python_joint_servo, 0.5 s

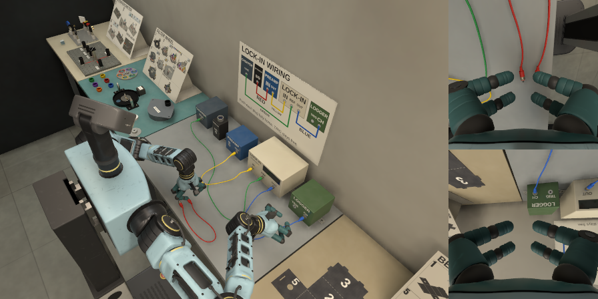R joints 41 94 -61 141 18 -56 -6, 475 -331 195, 81 -12 -57, 14 99 0, 24, tips 19 -20 109, 19 20 109, -19 19 109, -19 -20 109. L joints 33 22 -60 123 44 -115 68, 316 41 79, 0 -1 -100, -99 14 0, 24, tips 19 20 109, 19 -20 109, -19 -20 109, -19 20 109. Torso joints 771. Base. Camera -59 -693 1194, 42 55 -72, 80 -60 0
right.servo_j([0.718, 1.636, -1.064, 2.468, 0.319, -0.977, -0.097])
right.gripper.move(0.024)
right.move_thumb(0.019, -0.020, 0.109)
right.move_index(0.019, 0.020, 0.109)
right.move_middle(-0.019, 0.019, 0.109)
right.move_ring(-0.019, -0.020, 0.109)
left.servo_j([0.578, 0.376, -1.045, 2.150, 0.769, -2.008, 1.188])
left.gripper.move(0.024)
left.move_thumb(0.019, 0.020, 0.109)
left.move_index(0.019, -0.020, 0.109)
left.move_middle(-0.019, -0.020, 0.109)
left.move_ring(-0.019, 0.020, 0.109)
torso.move(0.771)
base.move(0.000, 0.000, 0.000)

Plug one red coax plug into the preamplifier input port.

right.servo_j([0.719, 1.635, -1.064, 2.467, 0.320, -0.977, -0.098])
right.move_thumb(0.019, -0.021, 0.109)
right.move_middle(-0.019, 0.020, 0.109)
left.servo_j([0.598, 0.422, -1.104, 2.117, 0.776, -1.917, 1.189])
left.move_index(0.019, -0.021, 0.109)
left.move_middle(-0.019, -0.019, 0.109)
